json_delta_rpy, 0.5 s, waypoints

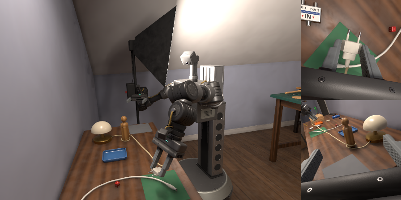R 509 -46 165, 57 82 -7, 82 -57 0, 110. L 624 697 107, 48 3 -88, 36 -92 17, 34. Camera 809 1214 488, -30 -92 -24, -94 33 -5

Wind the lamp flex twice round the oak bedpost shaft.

{"right": {"position": {"x": 0.1, "y": -0.4, "z": -0.1}}, "left": {"position": {"x": 50.1, "y": -106.0, "z": 4.6}, "rotation": {"roll": 2.7, "pitch": 1.0, "yaw": -5.2}, "grip": 0.00}}
